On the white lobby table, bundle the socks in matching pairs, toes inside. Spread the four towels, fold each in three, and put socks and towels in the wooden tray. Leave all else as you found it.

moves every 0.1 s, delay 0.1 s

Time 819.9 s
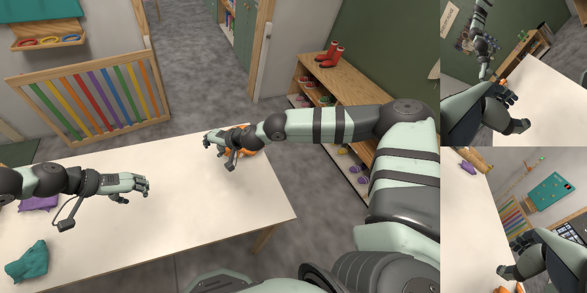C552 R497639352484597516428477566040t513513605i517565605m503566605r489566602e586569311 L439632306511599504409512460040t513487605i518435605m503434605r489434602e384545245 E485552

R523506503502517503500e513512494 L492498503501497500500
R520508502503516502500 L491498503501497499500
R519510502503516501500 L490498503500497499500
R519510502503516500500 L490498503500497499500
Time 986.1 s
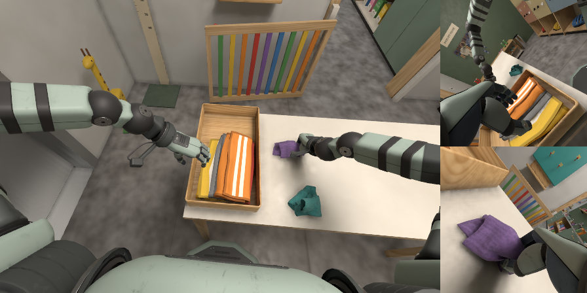C558 R578669348500600501509499600005t513525605i518544606m503541606r490539603e609576278 L480630314507600499401507511046t513490605i517431605m503431605r490431602e398548290 E505558

Rt502522493i497488495m500492496
hold
Rt502523493
Rt501519495i497493497m499496498r499504501
R500498500t500494501i498514502m498520502r496527504
Rt499467497i500539500m498549498r496553497
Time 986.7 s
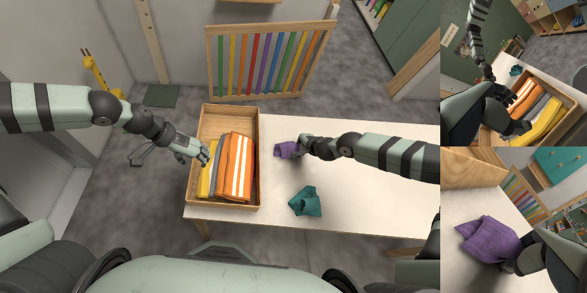C558 R578669348500600501509498600005t513524605i520542606m504542606r490539603e609576278 L480630314507600499401507511046t513490605i517431605m503431605r490431602e398548290 E505558

R500498499t499456491i500555492m500558490r498556490
R499498499t499459488i499550487r502536490
Rt499477490i498531486r504515493
Rt501491495i498512493r503507496
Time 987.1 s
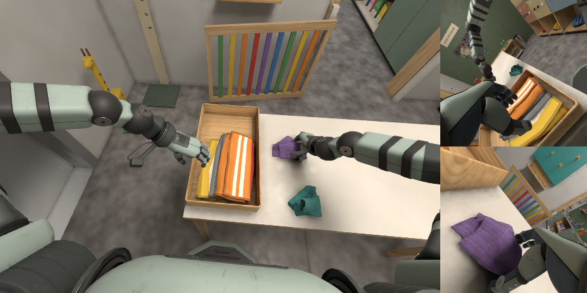C558 R578669348500600501509499600080t512485600i519591603m503596601r486596598e609576278 L480630314507600499401507511046t513490605i517431605m503431605r490431602e398548290 E505558

R500499499
hold
Rt501500500
hold
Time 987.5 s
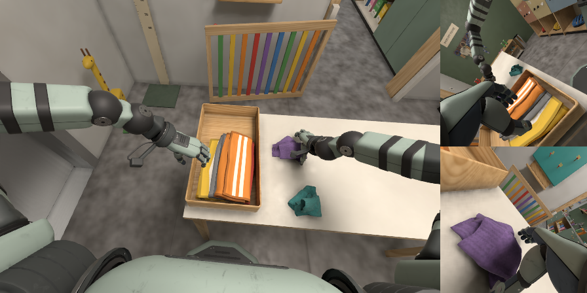C558 R578669348500600501509498600080t512477595i517602596m503602597r489603594e609576278 L480630314507600499401507511046t513490605i517431605m503431605r490431602e398548290 E505558

Ri500499500
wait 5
R499497499506498500500
R498494499511495500500
R497493499513494500500
R497493499514494500500
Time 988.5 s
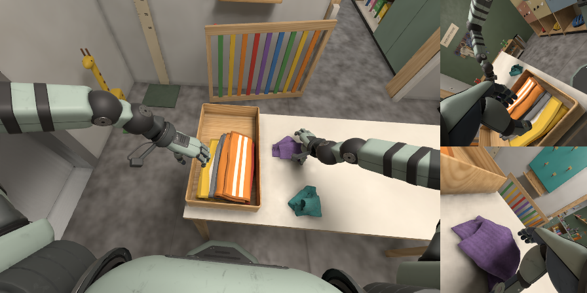C559 R577667348500599512505489599080t512477595i517602596m503603597r489603594e611577275 L480630314507600499401507511046t513490605i517431605m503431605r490431602e398548290 E505558

R498494499514494500500
R498495500513494500500
R499499502508497500500
R500502503503499500500
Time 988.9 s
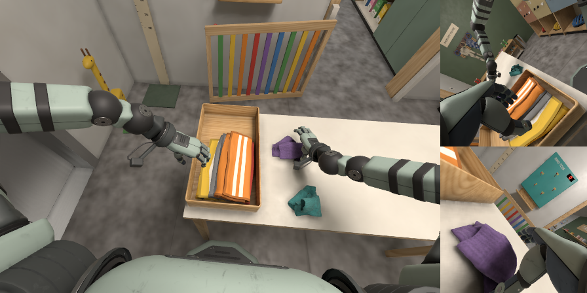C558 R576665349499595530496470595080t512477595i517602596m503603597r489603594e614579271 L480630314507600499401507511046t513490605i517431605m503431605r490431602e398548291 E505558

R500502503
hold
R499500499
hold
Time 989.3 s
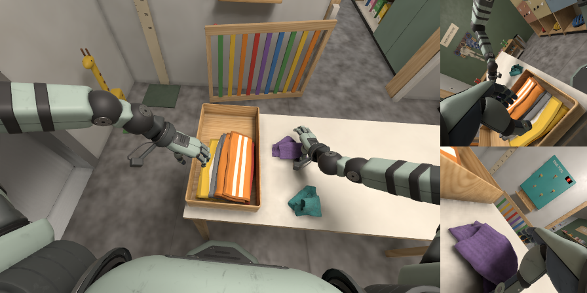C559 R577666350499595531496469595080t512477595i517602596m503603597r489603594e614580271 L480630314507600499401507511046t513490605i517431605m503431605r490431602e398548290 E505558

hold
hold
R500500499
R500502499
R500503499
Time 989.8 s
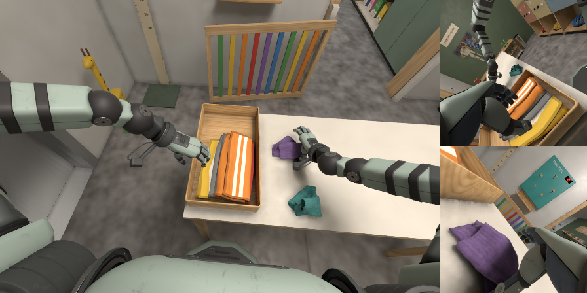C558 R577667350499595531496469595080t512477595i517602596m503603597r489603594e614581271 L480630314507600499401507511046t513490605i517431605m503431605r490431602e398548290 E505558

R499503499
hold
hold
R500499499
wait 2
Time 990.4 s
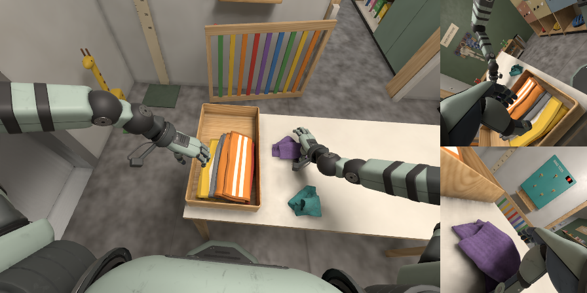C558 R576668350499595531496469595080t512477595i517602596m503603597r489603594e613581272 L480630314507600499401507511046t513490605i517431605m503431605r490431602e398548291 E505558

Rt501499500
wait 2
R500501500
R499502500
hold
L500500499
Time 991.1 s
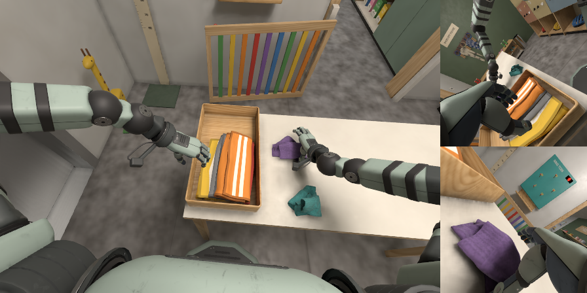C558 R576668351499595530496470595080t513475595i517602596m503603597r489603594e613581272 L480630314507600500401507511046t513490605i517431605m503431605r490431602e398548291 E505558

hold
Rt500501500
hold
R499501501
R498501503
R497501505
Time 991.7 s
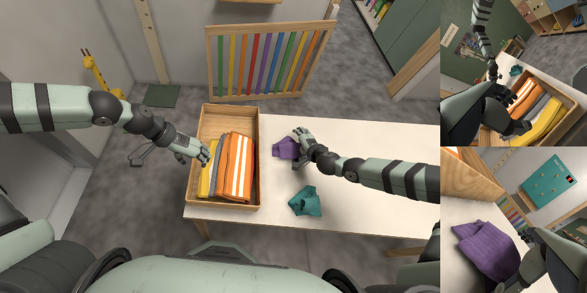C558 R576668351499595530496470595080t512476595i517602596m503603597r489603594e613581273 L480630314507600499401507511046t513490605i517431605m503431605r490431602e398548291 E505558

R497500505
R497500504
R497500504t501500500
R497500504
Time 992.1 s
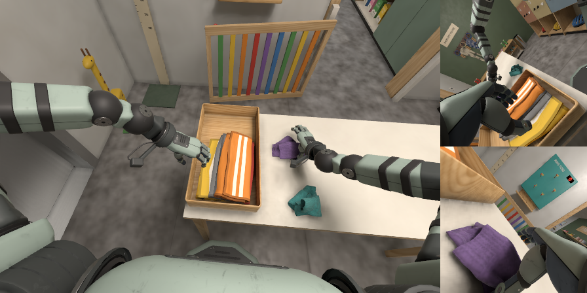C558 R575668353499595530496470595080t512476595i517602596m503603597r489603594e612581274 L480630314507600499401507511046t513490605i517431605m503431605r490431602e398548291 E505558

R498500504
R498500504
R498500504t502500500
hold
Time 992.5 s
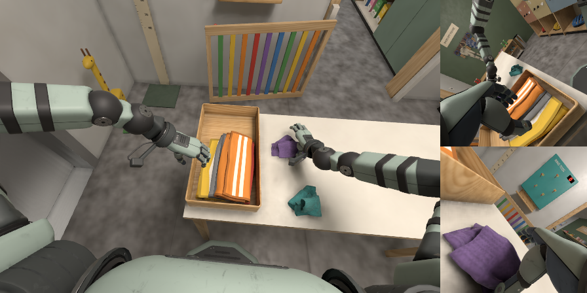C558 R574668355499595530496470595080t512476595i517602596m503603597r489603594e610582276 L480630314507600499401507511046t513490605i517431605m503431605r490431602e398548291 E505558

hold
R499500500
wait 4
R500499499
R500497499
R500496499t501500500
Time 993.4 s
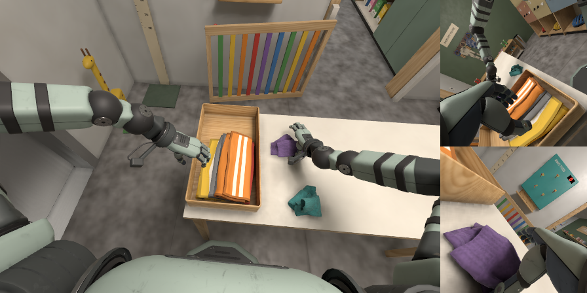C558 R574668356499595530496470595080t513476595i517602596m503603597r489603594e610582276 L480630314507600499401507511046t513490605i517431605m503431605r490431602e398548291 E505558

R500496499
R500497496497502500500t499500500e500499500
R501498493492504499500e501496499
R501500493488505500500e497492505
